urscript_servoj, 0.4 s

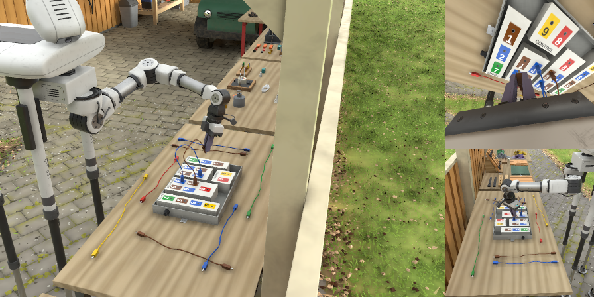R joints -76 106 96 98 61 89 -61, 659 199 151, -20 -18 -96, 68 -74 0, 12. Torso joints 682. Base. Camera 1152 -1315 1026, -24 84 -48, 96 28 2
servoj([-1.3346, 1.8525, 1.6776, 1.7171, 1.0667, 1.5562, -1.0724])
rq_move(228)
set_torso([0.682])
set_base([0.000, 0.000, 0.0000])

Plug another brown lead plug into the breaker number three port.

servoj([-1.3951, 1.7895, 1.7019, 1.7470, 0.8930, 1.5727, -1.2215])
rq_move(255)
set_base([0.000, 0.000, 0.0001])
